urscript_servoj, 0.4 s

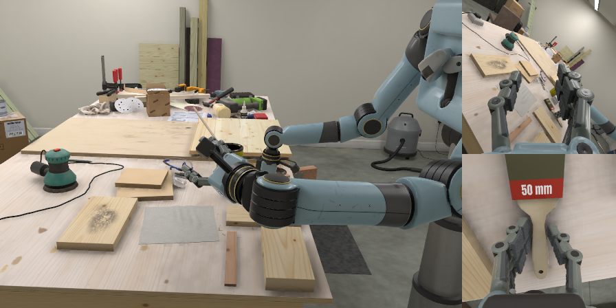R joints 20 14 60 12 -75 5, 487 -371 13, 9 -2 -100, -21 -98 0, 25. L joints 36 22 57 104 -67 136, 673 254 381, 58 -82 -2, -62 -45 65, 50. Torso joints 685. Camera 605 1017 660, 1 -94 -33, -100 -2 3
servoj([0.3441, 0.2385, 1.0454, 0.2148, -1.3080, 0.0935]) # right
rq_move(194) # right
servoj([0.6246, 0.3801, 1.0017, 1.8216, -1.1634, 2.3746]) # left
rq_move(133) # left
set_torso([0.685])

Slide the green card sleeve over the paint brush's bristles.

servoj([0.3493, 0.2374, 1.0374, 0.2109, -1.3139, 0.0927]) # right
rq_move(144) # right
